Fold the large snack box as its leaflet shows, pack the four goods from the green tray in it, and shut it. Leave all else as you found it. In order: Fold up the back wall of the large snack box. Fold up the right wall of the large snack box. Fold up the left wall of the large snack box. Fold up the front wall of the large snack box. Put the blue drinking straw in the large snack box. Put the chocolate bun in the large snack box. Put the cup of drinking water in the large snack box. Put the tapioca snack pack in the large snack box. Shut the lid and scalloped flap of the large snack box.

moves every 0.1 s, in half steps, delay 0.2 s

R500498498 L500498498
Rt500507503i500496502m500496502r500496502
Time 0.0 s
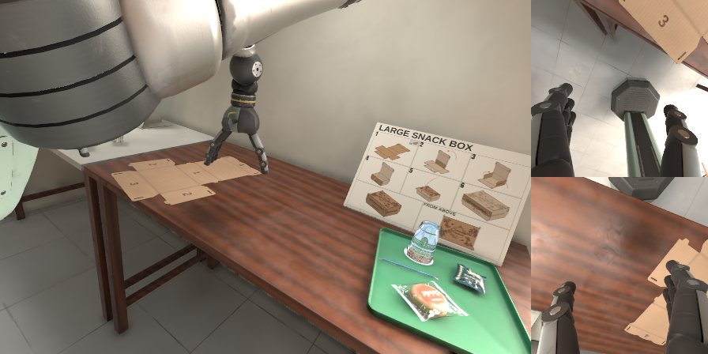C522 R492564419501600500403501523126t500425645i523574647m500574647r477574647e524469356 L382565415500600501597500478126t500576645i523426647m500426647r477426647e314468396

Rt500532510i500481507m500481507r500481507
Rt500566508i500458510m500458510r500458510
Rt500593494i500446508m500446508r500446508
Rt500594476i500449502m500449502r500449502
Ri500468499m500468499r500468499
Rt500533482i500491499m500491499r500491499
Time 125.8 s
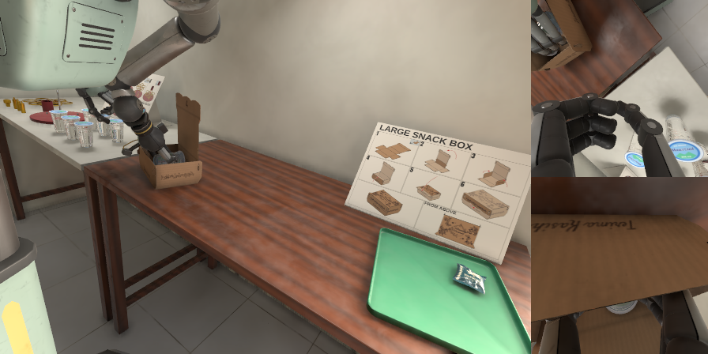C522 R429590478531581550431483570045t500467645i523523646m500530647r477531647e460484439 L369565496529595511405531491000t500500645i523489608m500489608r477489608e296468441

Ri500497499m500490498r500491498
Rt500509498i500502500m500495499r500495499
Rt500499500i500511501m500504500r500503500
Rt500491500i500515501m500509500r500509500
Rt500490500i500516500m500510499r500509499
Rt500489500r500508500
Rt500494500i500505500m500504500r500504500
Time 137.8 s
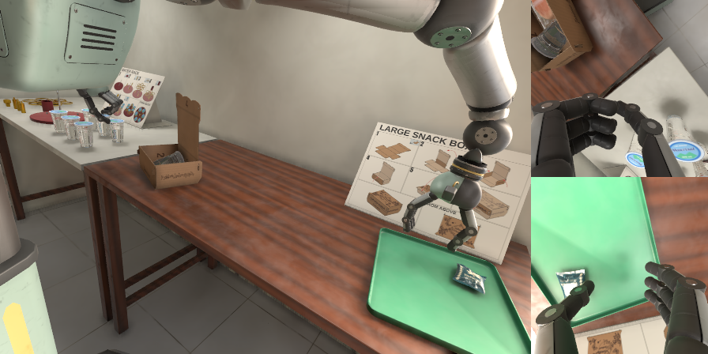C522 R613579379489599498425493565073t500454645i523545647m500545646r477545646e558479354 L369565496529595511405530491000t500500645i523489608m500489608r477489608e296468441

R569506460502496486500
R538504476502498490500
R511500492
hold
hold
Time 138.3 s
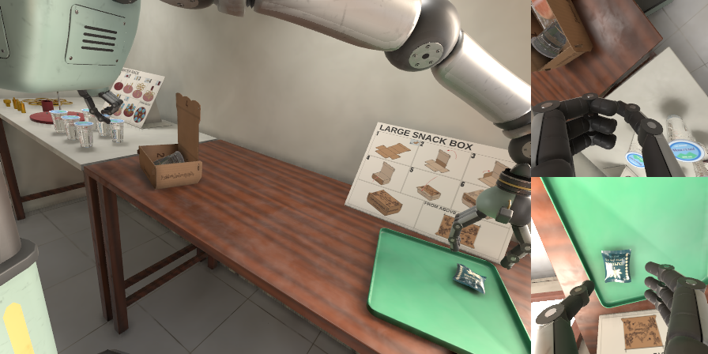C522 R631580371500600500422500563073t500454645i523545647m500545646r477545646e557485363 L369565496529595511405530491000t500500645i523489608m500489608r477489608e296468441

hold
hold
hold
R494496499
hold
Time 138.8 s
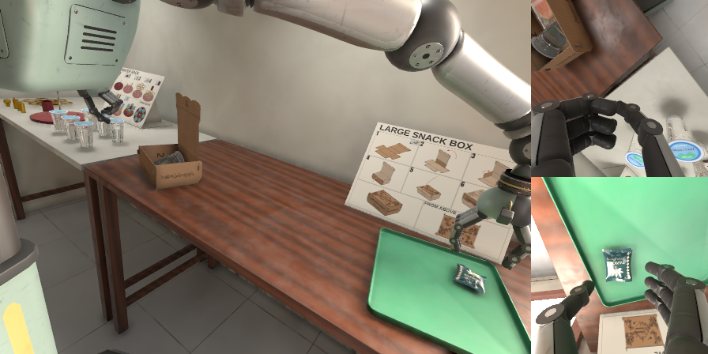C522 R631580371500600500422500563073t500454645i523545647m500545646r477545646e557485363 L369565496529595511405530491000t500500645i523489608m500489608r477489608e296468441

hold
hold
R494522497500506500500t500501500
R494546497500512500500i500499500m500499500r500499500
R494558497500510500500
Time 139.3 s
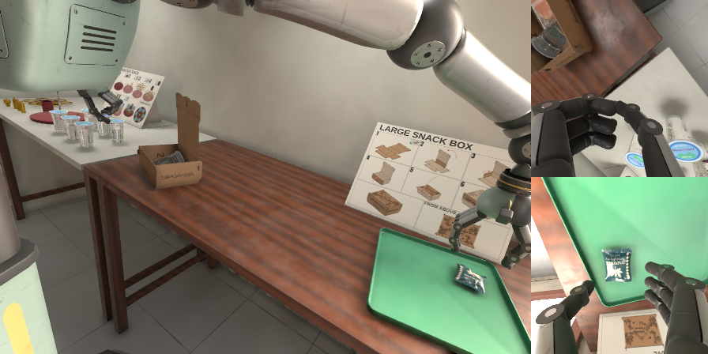C522 R630582371500600500423500564073t500454645i523545647m500545646r477545646e557486362 L369565496529595511405530491000t500500645i523489608m500489608r477489608e296468441

R494558499500506500500
R496546499
R496532499
R496516497
hold
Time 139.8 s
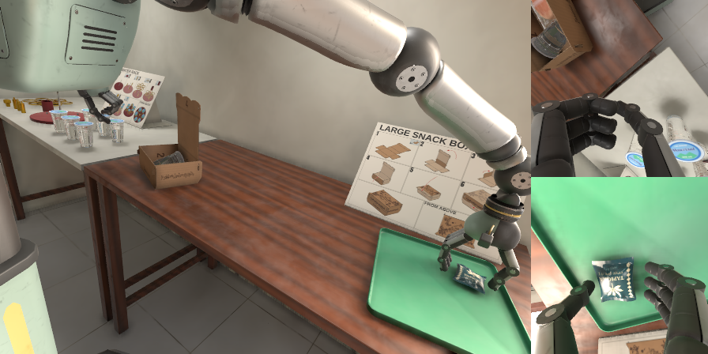C522 R630596371500600500427500568072t500454645i523544647m500544646r477544646e554497365 L369565496529595511405530491000t500500645i523489608m500489608r477489608e296468441

hold
hold
Rt500502500i500498500m500498500r500498500
Rt500505500i500495500m500495500r500494500
Rt500509500i500491500m500491500r500491500
Rt500511500i500488500m500488500r500488500
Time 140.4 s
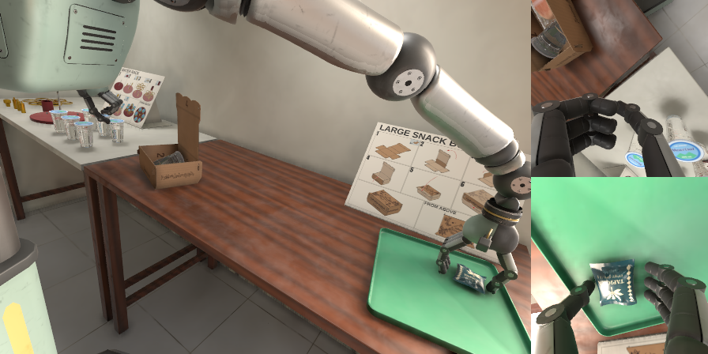C522 R630596371500600500427500568071t500455645i523544647m500544646r477544646e554497365 L369565496529595511405530491000t500500645i523489608m500489608r477489608e296468441

Rt500511500i500488500m500489500r500489500
Rt500503500i500498500m500499500r500498500
Rt500507499i500497500m500497500r500497500
Rt500510498i500496499m500496499r500495499
hold
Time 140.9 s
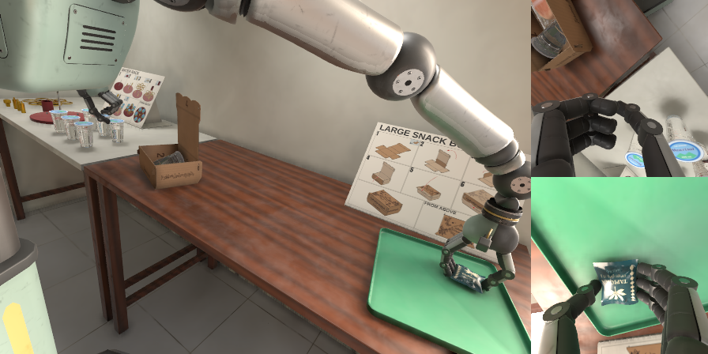C522 R630596371500600500427500568051t500465645i523534646m500533646r477533646e554497365 L369565496529595511405530491000t500500645i523489608m500489608r477489608e296468441

Rt500508499i500495500m500495500
Rt500506499i500495500m500495500r500496500
Rt500503500
Rt500501500
hold
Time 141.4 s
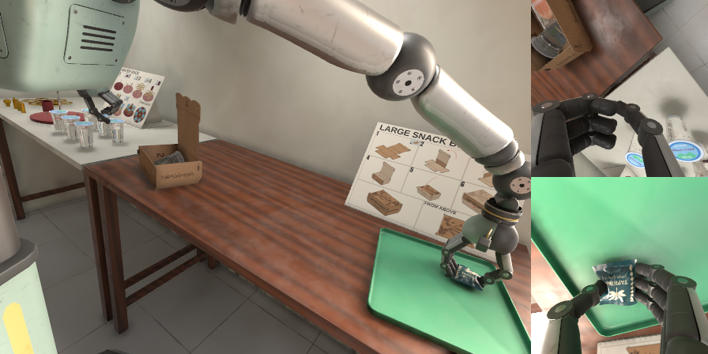C522 R630596371500600500427500568037t500474643i523530646m500529646r477528646e554497365 L369565496529595511405530491000t500500645i523489608m500489608r477489608e296468441

Rt500499501
Rt500498501r500499501
Ri500499501m500499501
Rt500497501m500500501r500500501
hold
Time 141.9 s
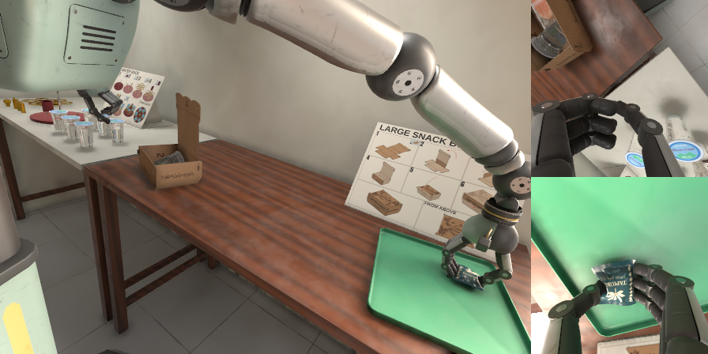C522 R630596371500600500427500568036t500474644i523528646m500527646r477527646e554497365 L369565496529595511405530491000t500500645i523489608m500489608r477489608e296468441

Rt500499500r500499500
hold
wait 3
R498490498
R498480500
R500464498
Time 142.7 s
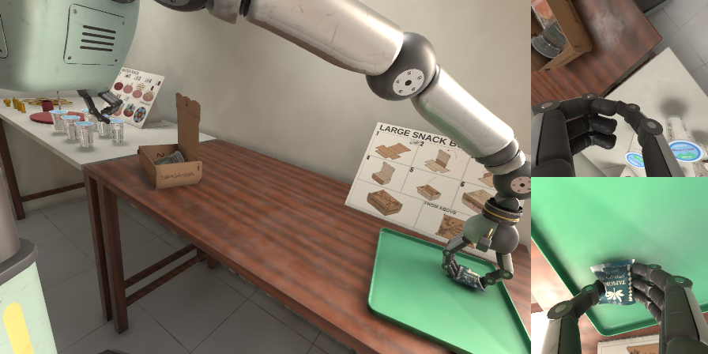C522 R630596371500600500427500568038t500471645i523528647m500527647r477527647e554496365 L369565496529595511405530491000t500500645i523489608m500489608r477489608e296468441

R495454503
R476452527498490500500
R451456553497482504500
R429468566497482506500
R414482568497488508500
